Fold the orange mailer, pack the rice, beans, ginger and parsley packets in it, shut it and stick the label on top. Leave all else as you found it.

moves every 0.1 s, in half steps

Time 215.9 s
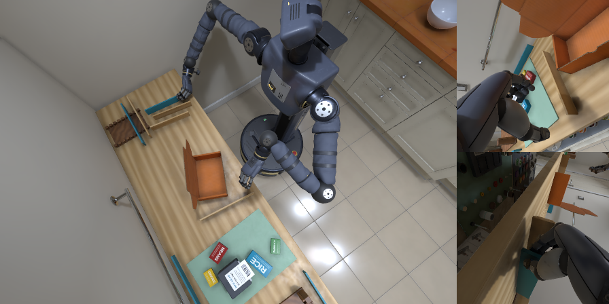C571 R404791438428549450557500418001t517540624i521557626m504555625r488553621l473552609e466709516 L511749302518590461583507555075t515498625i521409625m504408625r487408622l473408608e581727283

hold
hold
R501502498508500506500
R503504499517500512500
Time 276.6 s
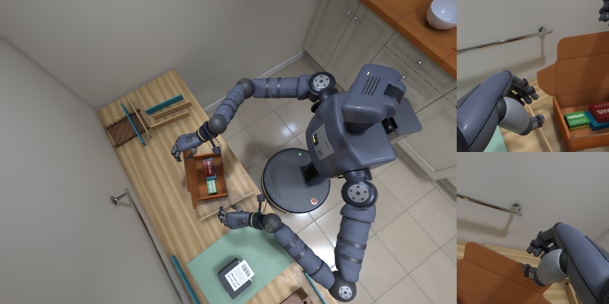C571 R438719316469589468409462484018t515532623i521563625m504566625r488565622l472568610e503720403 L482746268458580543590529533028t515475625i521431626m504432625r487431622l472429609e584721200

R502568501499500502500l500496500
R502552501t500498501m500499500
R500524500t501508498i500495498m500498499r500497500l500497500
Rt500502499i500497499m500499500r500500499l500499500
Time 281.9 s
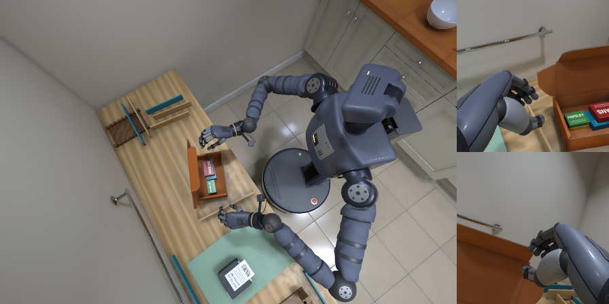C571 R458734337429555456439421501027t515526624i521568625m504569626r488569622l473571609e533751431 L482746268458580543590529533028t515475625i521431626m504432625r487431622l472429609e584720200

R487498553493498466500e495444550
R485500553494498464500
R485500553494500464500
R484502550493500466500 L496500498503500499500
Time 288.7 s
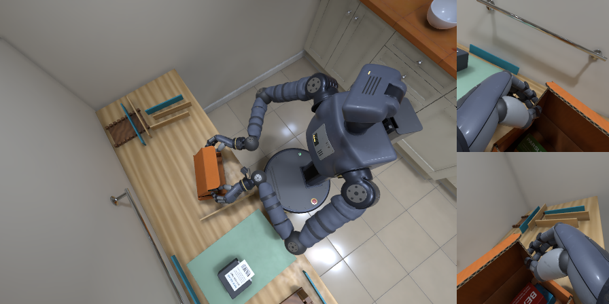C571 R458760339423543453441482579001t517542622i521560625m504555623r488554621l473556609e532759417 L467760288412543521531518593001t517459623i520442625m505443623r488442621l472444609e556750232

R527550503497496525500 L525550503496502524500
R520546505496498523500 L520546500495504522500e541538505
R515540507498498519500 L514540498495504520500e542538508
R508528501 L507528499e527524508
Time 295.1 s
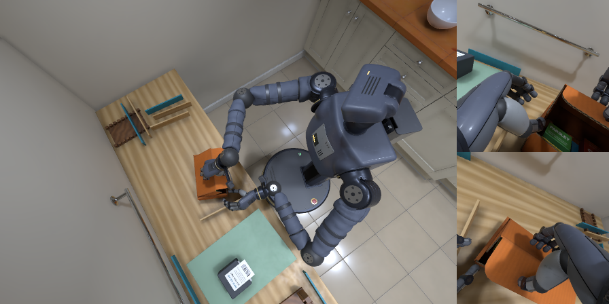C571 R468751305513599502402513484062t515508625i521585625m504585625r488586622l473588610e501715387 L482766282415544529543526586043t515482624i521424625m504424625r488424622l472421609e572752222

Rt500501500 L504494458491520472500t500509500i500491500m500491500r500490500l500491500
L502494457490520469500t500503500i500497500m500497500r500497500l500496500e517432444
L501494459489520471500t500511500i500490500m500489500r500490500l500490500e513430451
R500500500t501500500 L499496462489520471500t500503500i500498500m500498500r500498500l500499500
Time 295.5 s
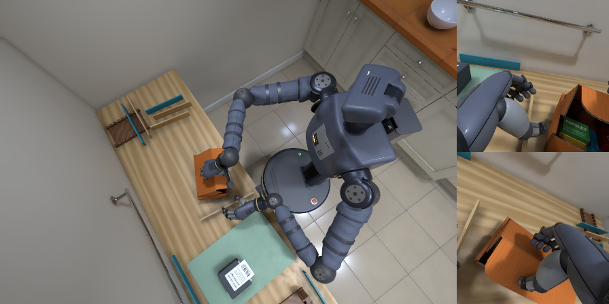C571 R468751305513599502402513484062t515508624i521585625m504585625r488586622l473588610e501715387 L483766273432564536561521577059t515490625i521416625m504416625r488416622l472412609e576738210

L495498467490522474500t500510500i500491500m500491500r500491500l500494499
L491498472490526478500t500503500i500497500m500497500r500497500l500498500
L488500477490528482500t500511500i500489500m500489500r500489500l501493498
L484502482493530486500t500511500i500490500m500489500r500489500l500491496
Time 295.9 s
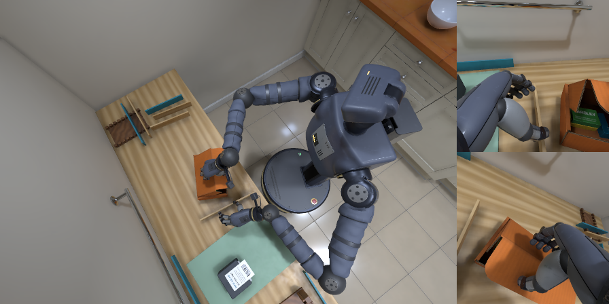C571 R468751305512599502402513484062t515508624i521585625m504585625r488586622l473588610e501715387 L482766268451576543577515561077t515499625i521407626m504407625r488407622l473407608e579727204

L479504488493532490500i500491500
L475504493493534492500
L474504495493536492500
L472504494494536495500
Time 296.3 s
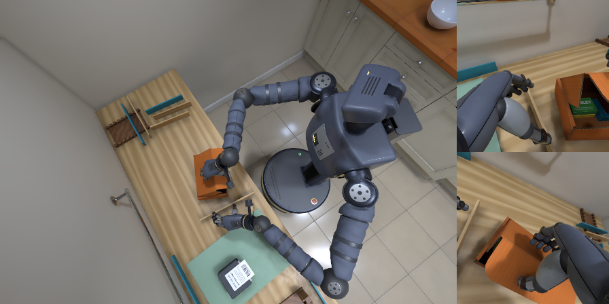C571 R468751305512599502402513484062t515508624i521585625m504585625r488586622l473588610e501715386 L477767266468581550592512538090t515506625i521401626m504401625r488401622l473403606e578721202

L474504495494536495500e473462501
L475504497494536493500e465456504
L473504497494534495500e462452507
L473506497494534495500e462464511
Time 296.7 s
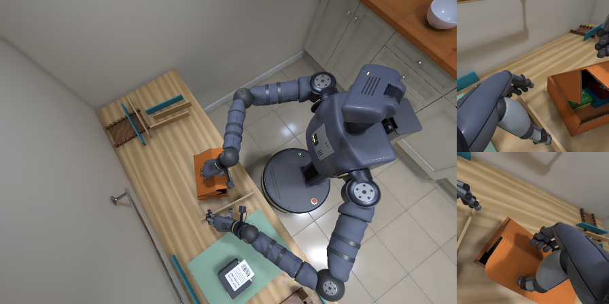C571 R468751305512599502402513484062t515508624i521585625m504585625r488586622l473588610e501715386 L472768265485584552599510512090t515506625i521401626m504401625r488400622l473403606e571712203

L474504495494534495500e465488515
L475504497494534495500e468512518
Rt499500500 L476504500494534495500
L476506500494536493500
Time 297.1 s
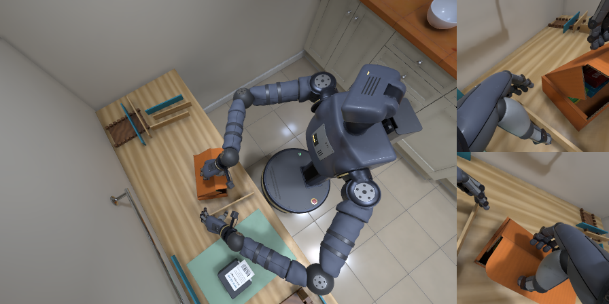C571 R468750305512599502402513484062t515508624i521585625m504585625r488586622l473588610e501715386 L467769264502587550599505487090t515506625i521401626m504401625r488400622l473403606e563712207

L472508503494536495500
L469508506494534495500
L461516518495526496500
L449524530496518498500
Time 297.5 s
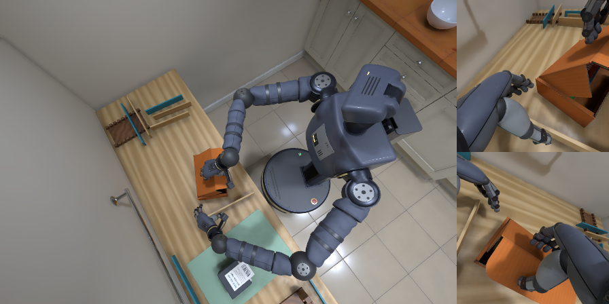C571 R468751305512599502402513484062t515508624i521585625m504585625r488586622l473588610e501715386 L459772267516588545594501465090t515506625i521401626m504401625r488400622l473403606e552718216

L441534544496512498500
L433540551
L450530539
L479512517
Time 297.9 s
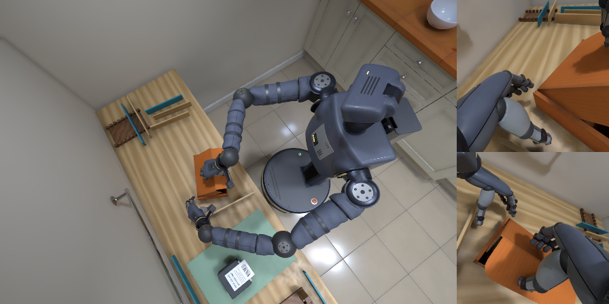C571 R468751305513599502402513484062t515508624i521585625m504585625r488586622l473588610e501715386 L448779276519588543592499461090t515506625i521401626m504401625r488400622l473403606e538723233

hold
hold
hold
hold
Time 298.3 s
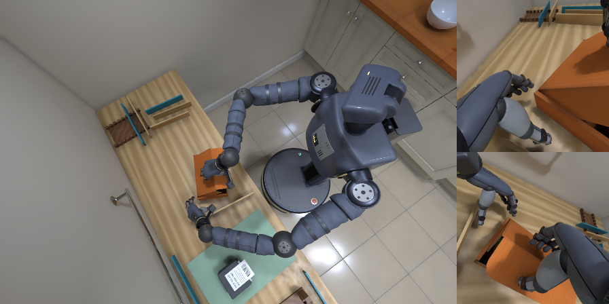C571 R468751305512599502402513484062t515508624i521585625m504585625r488586622l473588610e501715386 L448779275518588543592500462090t515506625i521401626m504401625r488400622l473403606e538723233

Rt501500500
R499500502
hold
L500500500
Rt500501500
hold
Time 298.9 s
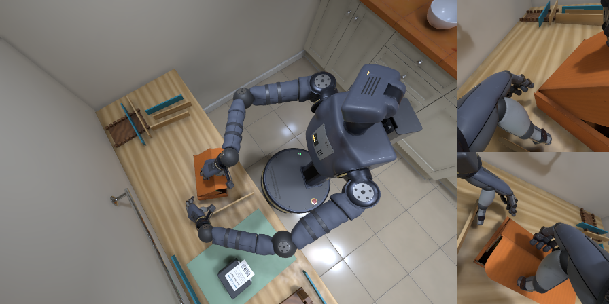C571 R468751305513599502402513484062t516508624i521585625m504585625r488586622l473588610e501715387 L448779275518588543592500462090t515506625i521401626m504401625r488400622l473403606e538723233

R498498499 L503504503
R494494499501502503500t499501500 L511516518500502500500
R492496499499502506500 L518524528e508506493
R500514500498502514500 L516518523500502500500e508502493
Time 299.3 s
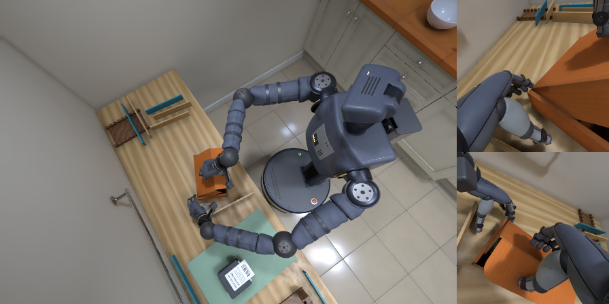C571 R467750305510599502402511485062t515508624i521585625m504585625r488586622l473588610e501715386 L450782279519588543592500461090t515506625i521401626m504401625r488400622l473403606e539724233

R510534502497500525500 L510506511e505500494
R516542503497500531500t500501500 L505502504
R514542502495500535500
R508538501494500537500 Li500502500
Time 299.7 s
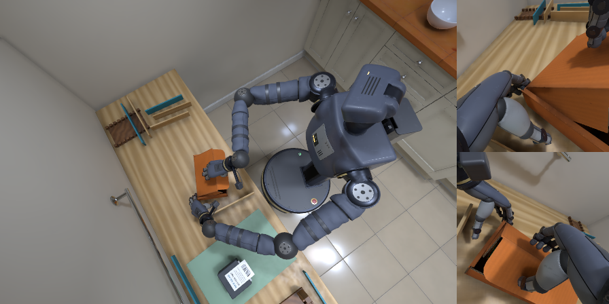C571 R468757305489599499402489485063t515508624i521585625m504585625r488586622l473588610e502720390 L451783280519588543592500461091t515506625i521399625m504401625r488400622l473403606e539724232

R498534499493500536500
R487530499494500532500 Li501503500
R485530500495500531500t501504500
R489532500496500529500e506518501 Li501503501
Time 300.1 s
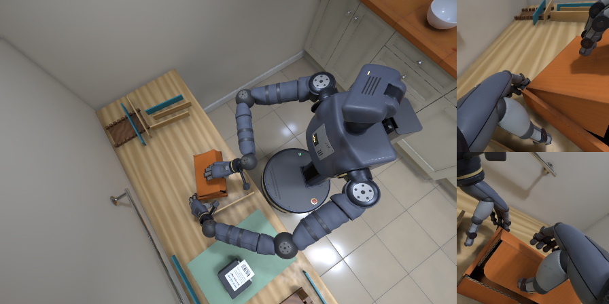C571 R466763304465594495407465486065t514505624i521585625m504585625r488586622l473588610e504726392 L451783280519588543592500460091t515506625i520399625m504401625r488400622l473403606e539724232

R497530501498500523500t501506500
R497518501499500513500
Li501504501
Rt502505501
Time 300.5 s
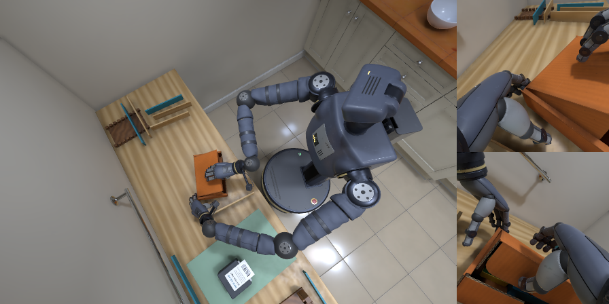C571 R466766304456590493412455486063t514507624i521585625m504585625r488586622l473588610e505728392 L451783280519588543592500461091t515506625i521399625m504401625r488400622l473403606e539724232

R496504500
Rt502505501 Li501504501
hold
R500508500499500506500t502505500 Li502505502
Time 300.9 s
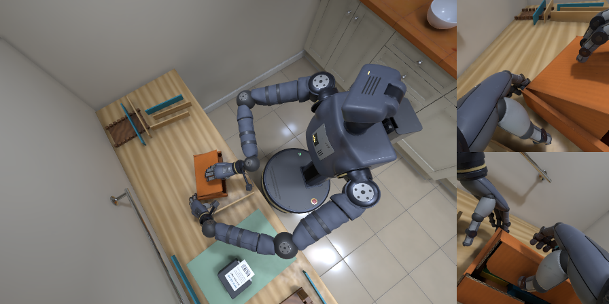C571 R466767304456590493411455487062t515508625i521585625m504585625r488586622l473588610e505728392 L451783280519588543592500461090t515506625i521400625m504401625r488400622l473403606e539724232

R508518501499500513500
R514526502497500512500
R514522504t501504500 Li501505501
R509516504502502495500
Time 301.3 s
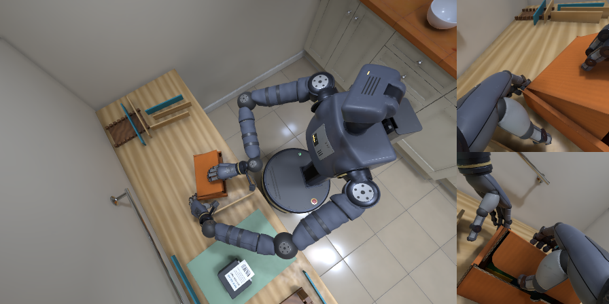C571 R468770305450586492415450487060t516510624i521586625m504586625r488586622l473588610e506731392 L451783280518588543592500461090t515506625i521401626m504401625r488400622l473403606e539724232

R504510502505502478500t500502500
R502508501504500467500i499498500m500498500 Li501504500
R499506502504500462500t499502500e493482501 L502502501
R499508502506500461500i499497500m500497500 Li500504500
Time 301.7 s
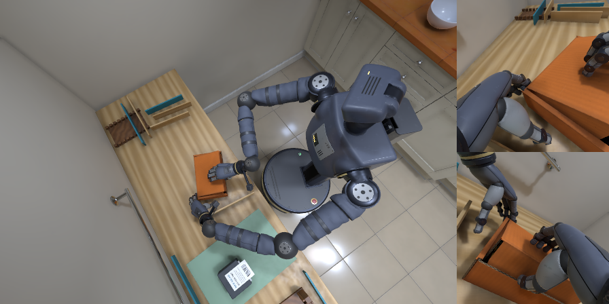C571 R470772305468595495406468486061t516510624i521586625m504587625r488586622l473588610e505729392 L451783280519588543592500461090t515506625i521401625m504401625r488400622l473403606e539724232

R502510501507500459500t499501500
R504510502505500459500t500499500m500497501
R504510502505500460500t500498500
R502512501505500460500t500497500i501501500m500496501
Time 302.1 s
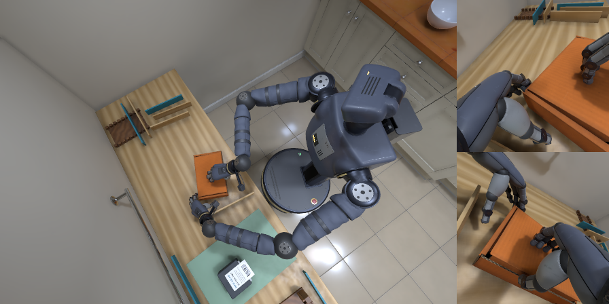C571 R471774305497600499401497485060t515510624i520584625m504587626r488586622l473588610e504728391 L451783280519588543592500460089t515506625i521403625m504401625r488400622l473403606e539724232

R500514500506500461500 Li500501501
R501512498505500469500 L500500500i500500501
hold
R506510501501500494500m500498500 Li500499500
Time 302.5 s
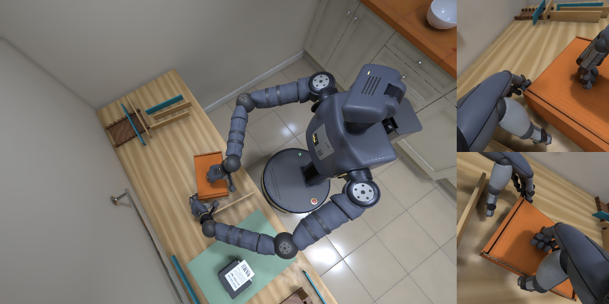C571 R472774305516599503402517486062t515508624i521586625m504585625r488586622l473588610e504727387 L451783280519588543592500460089t515506625i521403626m504401625r488400622l472402606e539724232

hold
Ri500499501
Ri500498501m500501500 Li500499500
Rm500502500
hold
Ri501497501
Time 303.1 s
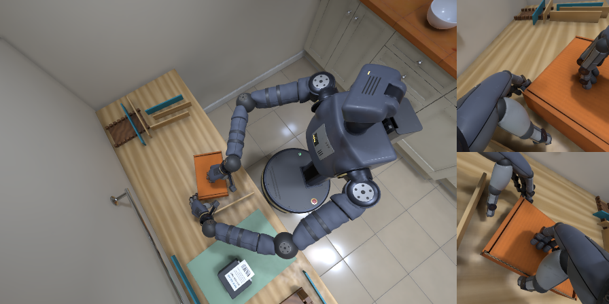C571 R472774305517599502402517486062t515508624i520587625m504585625r488586622l473588610e504727388 L452783280519588543592500460090t515506625i521401626m504401625r488400622l472402606e539724232

R501502503i501497500e497492501 L495492491t500498500i500499500m500501500l500499499
R501478507 L486476474t500493501i500502500m500502500
R499462506i500497500 L488456458502500501500t500496500i500503500m500505500r500504500l500502501
R498464505i499500500 L504438451t500497499i500503499m500505500
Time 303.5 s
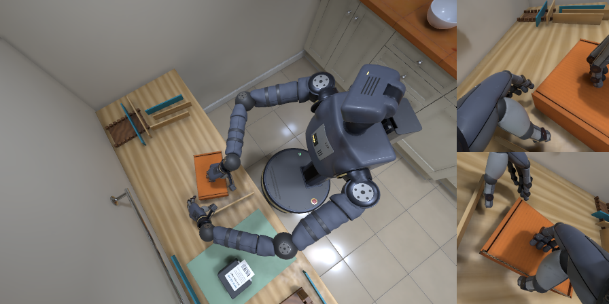C571 R472770306518598503403518486061t515508624i521584626m504585625r488586622l473588610e503724388 L450778275519588543592500460083t515501625i521403626m504403625r488401622l473405607e539722231

R500480504500498500500i500501500 L520430445499498502500t500493499i500509499m500505500r500510500l499505502
R498490504499494502500i500501500 L531434441498494504500t500497500m500505500r500504500
R494496508497490503500t500501500m500499500r500499500 L538444445497492507500t500495500i500505500m500505500r500509500e557462431
R490496513497486503500 L540458450492486512500t500495500i500506500m500505500r500504500l500505501
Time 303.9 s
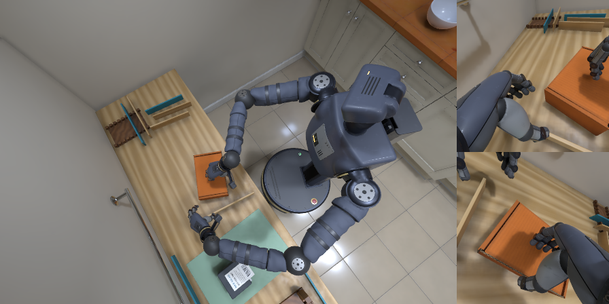C571 R471767307517599502403517481061t515508624i521585626m504585625r488586622l473588610e503723391 L455764263514589543593503464070t515496625i521411625m504410625r488410622l472409609e548714219

R487494518496480505500t500502500i500499500r500498500l500498500 L545472454490480517500t500496500i500506500m500505500r500504500l500506500
R484492521493476506500t500508500i500496500m500498500 L548484458488478521500t500496500i500505500m500505500r500504500l500505500
R483492523493474506500t500502500i500499500m500499500r500498500l500498500 L549490459488476523500t500496500i500505500m500505500l500504500
R482492525493472506500t500510499i500495499m500496499 L550490463488474523500t500496500i500505500m500505500r500505500l500504500
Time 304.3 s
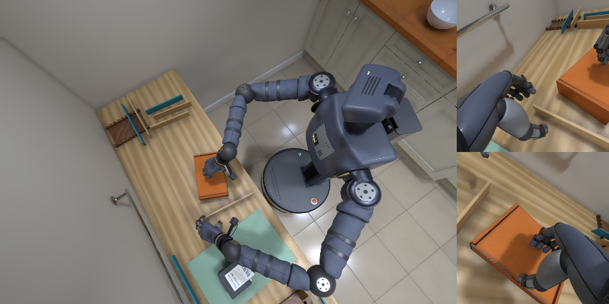C571 R468766311514599501406513467055t515513625i521582626m504583625r488584622l473585610e504723399 L463760254496593536596513477060t515491624i521417625m504415625r488415622l472416609e566708205

R482492525493472506500t500499500i500499500m500498500r500498500l500499500 L550490463488474523500t500496500i500505500m500505500r500505500l500505500
R482492525493474506500 L549492465488476523500t500496500i500505500m500505500r500505500l500505500
R481494522495474506500t500497500i500500501m500499500r500498500l500499500 L549494465488476523500t500491500i500505500m500505500r500505500l500505500
R481494522495474506500t500499500i500499500m500499500l500499500 L548494462488474523500t500496500i500505500m500505500r500505500l500504500
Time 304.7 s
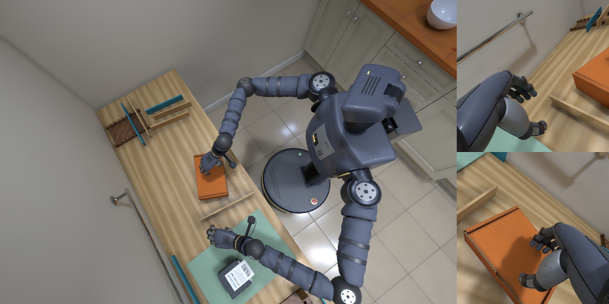C571 R464764317508600499416506446052t515513624i521581626m504581625r488582622l473584610e505723407 L475758245471593522595530495046t515485624i521425625m504422625r488422622l472423609e583706198

R480494524494474504500t500502500r500498500l500498500 L547494460487474525500t500496500i500505500m500505500r500506500l500505500
R480494524495472502500t500501500m500499500r500499500e507492529 L547496460487474525500t500496500m500505500r500506500l500503500
R483494523499472502500i500499500r500499500e504488521 L546498461487474525500i500503500m500505500r500505499l500503500
R481496522502472501500e500486511 L546500461487472525500t500496500i500502500m500504500
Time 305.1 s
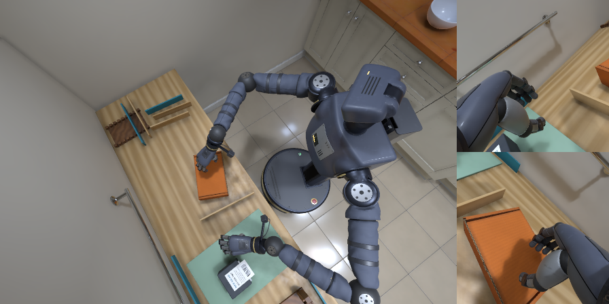C571 R459763322506600497429503429050t515514624i521580626m504580625r488580622l473582610e506721413 L484757235452587506587548510035t515479624i521430625m504429625r488429622l472427609e598709196

R481498522503472497500e498490504 L544504461487474525500t500495500i500502500m500503500r500502500l500502500
R479498521504472495500 L544506461487474525500t500493499i500503500
R479500521506472496500 L545508463488474523500t500498500i500502500m500502500r500502500l500502500
R481500522509472495500 L545508463488474523500t500495499i500503500
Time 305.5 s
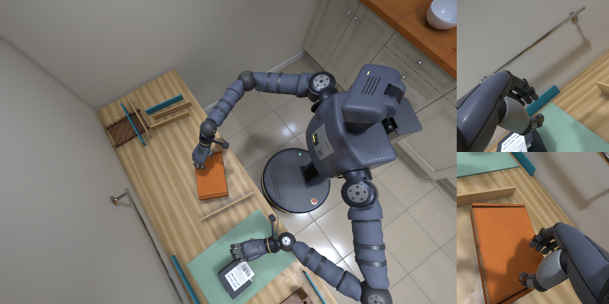C571 R455763327509600502446507416050t515515624i521579626m504580625r488580622l473582610e506719413 L494758226438577487574564521026t515473624i521433625m504432625r488431622l472429609e606709196

R481500522509472495500 L543510462487474525500t501490498i500505499m500503499
R480500520507472494500 L543510462487474525500t500499500i500501500m500501500
R479500521509472495500 L543510462487474525500t500497500i500502500m500502500r500501500l500501500
R479500521509472495500 L543510462486474522500t499505501i500498500m500500501
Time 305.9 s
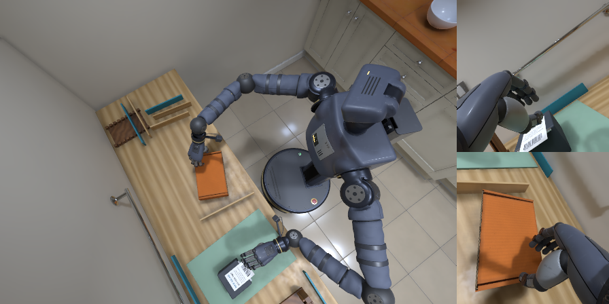C571 R451763332512599511465514407050t515515624i521579626m504580625r488580622l473582610e504718408 L504759217429562466556578526019t516469624i521436625m504434625r488432621l472431609e608711196

R481500522509472495500 L543512462486474522500t499503501i500499500r500502500l500502500
R482500520508472497500 L543510462487474525500
R484500515505478498500 L535508470489478519500
R492500507503488497500 L517504486496488509500
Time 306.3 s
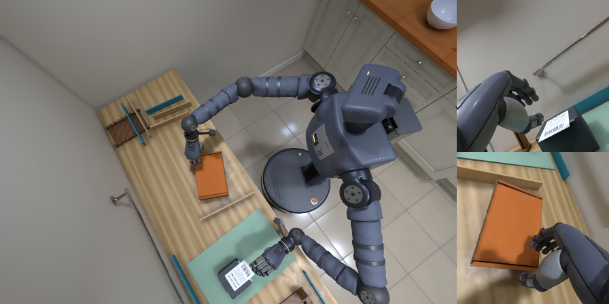C571 R447763336512598518484520403050t515515624i521579626m504580625r488580622l473582610e502716401 L513761209428546448538589527023t515472625i521435625m504434626r488434621l472432609e607716197

hold
hold
L500500500498500499500
hold
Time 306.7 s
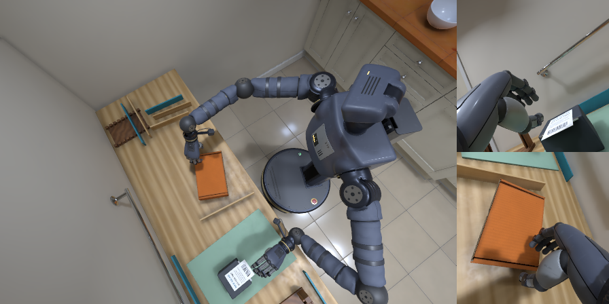C571 R447763336512597519486521403050t515515624i521579626m504580625r488580622l473582610e502715400 L513761209428545447536589527023t515472625i521435625m504434626r488434621l472432609e607716197

hold
hold
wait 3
L499534502
L497566501
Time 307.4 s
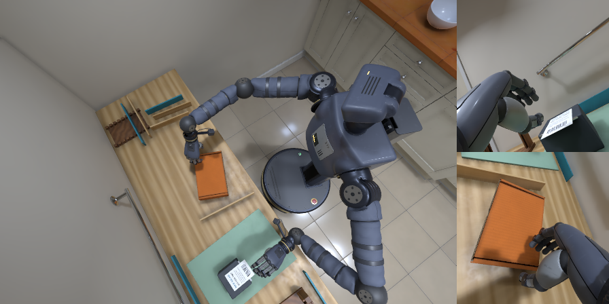C571 R447763336512597519486521403050t515515624i521579626m504580625r488580622l473582610e502715400 L513763209428545447536589527023t515472625i521435625m504434626r488434621l472432609e606718197

L494570495500498500500
L487554490t500499499i500499500m500501499
L483534488t500499500i500501501
R502498501 L480518486t500496500i500503500m500504500r500503500l501503500
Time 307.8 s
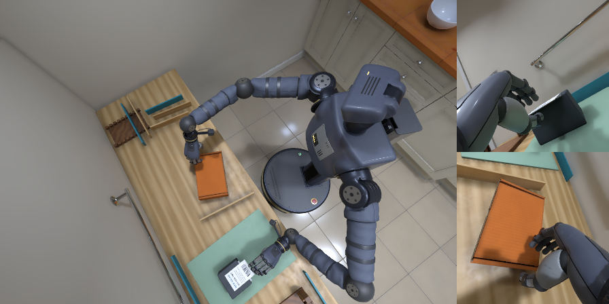C571 R447763336512597519486521403050t515515624i521579626m504580625r488580622l473582610e502715400 L510775207429545446536589527022t515471624i521434625m504435625r488434621l472432609e602726199

L479506484t500497500i500501500m500501500
L481500485t501491498i500504499m500503500
L489498491t500498500i500502500m500501500l500501500
R500500500 Lt501493498i500505499m500502499
